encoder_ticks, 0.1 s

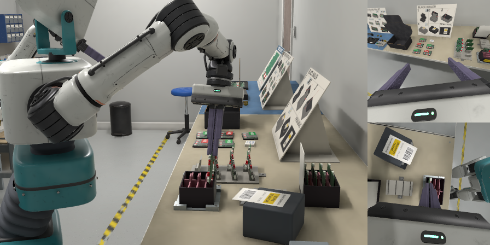R joints 127 16 -124 88 -50 92 173, 425 -145 140, -21 -24 -95, -88 48 7, 1. L joints 111 122 -41 140 -61 90 24, 264 387 316, 79 -5 -61, -6 -100 0, 128. Torso joints 312. Base. Camera 16 -1184 474, 30 93 -22, 95 -31 -2
3493,2232,637,3048,1475,3092,4014,1,3316,3433,1580,3642,1356,3076,2316,128,312,0,0,2048

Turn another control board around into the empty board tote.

3481,2232,631,3056,1466,3076,4019,0,3315,3432,1580,3642,1356,3076,2316,128,312,0,0,2048
